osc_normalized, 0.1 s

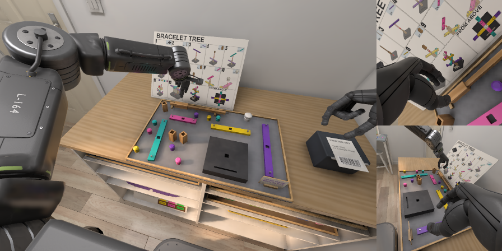R 434 -242 241, -37 32 -87, 65 76 0, 20, tips 13 16 104, 13 62 105, 5 37 62, -8 34 56, -18 32 50. L 649 179 108, -1 16 -99, -100 0 1, 26, tips 13 -20 104, 20 -59 105, 5 -60 105, -8 -34 55, -17 -32 50. Base. Camera 131 19 496, 65 17 -74, 26 -97 0

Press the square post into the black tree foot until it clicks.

[0.000, 0.000, 0.000, 0.000, 0.000, 0.000, 0.50, 0.000, 0.000, 0.000, 0.000, 0.000, 0.000, 0.000, 0.000, 0.000, 0.000, 0.000, 0.000, 0.000, 0.000, 0.000, -0.004, 0.002, -0.031, 0.001, 0.004, -0.001, 0.29, 0.000, 0.000, 0.000, 0.000, 0.000, 0.000, 0.000, 0.000, 0.000, 0.000, 0.000, 0.000, 0.000, 0.000, 0.000, 0.000, 0.000, 0.000]
